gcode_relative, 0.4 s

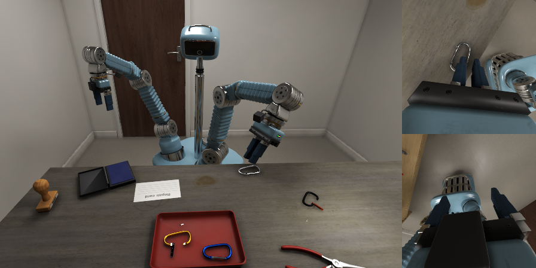R 425 -203 951, 0 0 -100, 0 -100 0, 94. L 291 513 918, 44 -19 -88, -39 -92 0, 17. Camera 848 765 1312, -67 -57 -47, -66 75 3

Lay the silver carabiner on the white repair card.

T2 G91 G1 X15.5 Y-3.8 Z-16.7 A0.1 B0.0 C-1.9 S16.7
